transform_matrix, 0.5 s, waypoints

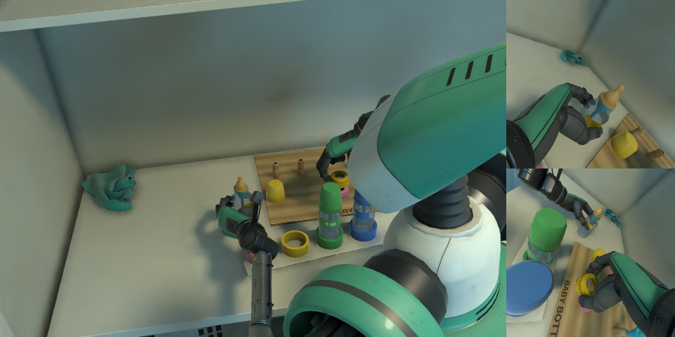R 418 -355 111, 0 -1 -100, 83 56 0, 46, tips 16 15 124, 24 74 125, 6 76 125, -10 41 57, -22 41 52. L 589 -162 69, 40 -86 -33, -91 -42 0, 45, tips 16 -15 124, 25 -74 125, 7 -76 125, -10 -43 56, -22 -42 51. Base. Camera -126 545 883, 56 -60 -57, -76 -65 -6
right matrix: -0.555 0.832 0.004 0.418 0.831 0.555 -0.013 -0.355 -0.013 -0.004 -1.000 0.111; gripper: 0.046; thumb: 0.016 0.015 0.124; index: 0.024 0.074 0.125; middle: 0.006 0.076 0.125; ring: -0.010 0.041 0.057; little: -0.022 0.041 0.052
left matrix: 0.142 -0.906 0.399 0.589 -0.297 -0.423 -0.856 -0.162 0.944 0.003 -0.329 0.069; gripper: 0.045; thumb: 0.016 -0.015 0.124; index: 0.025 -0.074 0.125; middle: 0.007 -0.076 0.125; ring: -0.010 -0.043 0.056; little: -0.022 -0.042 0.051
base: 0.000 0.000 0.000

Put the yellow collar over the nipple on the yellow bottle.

right matrix: -0.814 0.582 0.002 0.478 0.582 0.813 -0.007 -0.287 -0.006 -0.005 -1.000 0.163; gripper: 0.031; thumb: 0.016 0.033 0.121; index: 0.023 0.066 0.124; middle: 0.006 0.067 0.123; ring: -0.010 0.043 0.056; little: -0.021 0.041 0.052
left matrix: 0.152 -0.905 0.398 0.590 -0.302 -0.426 -0.853 -0.161 0.941 0.009 -0.338 0.062; gripper: 0.030; thumb: 0.017 -0.059 0.109; index: 0.022 -0.050 0.118; middle: 0.005 -0.053 0.117; ring: -0.010 -0.044 0.055
